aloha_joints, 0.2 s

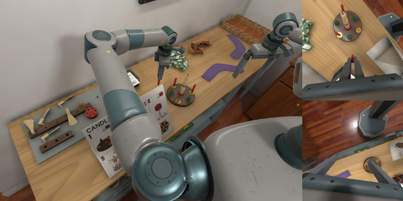R joints 94 61 -82 121 -82 99 -120, 502 -329 325, 0 0 -100, 0 100 0, 128. L joints 93 19 -104 85 -87 78 -32, 660 68 187, 0 1 -100, -99 12 0, 12. Torso joints 814. Base. Camera -1 299 885, 57 -17 -80, -18 -98 9
[1.615, 0.340, -1.810, 1.481, -1.511, 1.354, -0.563, 0.09, 1.642, 1.070, -1.432, 2.110, -1.440, 1.725, -2.088, 1.00, 0.814, 0.000, 0.000, 0.000]

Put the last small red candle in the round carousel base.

[1.614, 0.223, -1.799, 1.532, -1.528, 1.351, -0.393, 0.07, 1.643, 1.070, -1.432, 2.112, -1.439, 1.725, -2.087, 1.00, 0.814, 0.000, 0.000, 0.000]
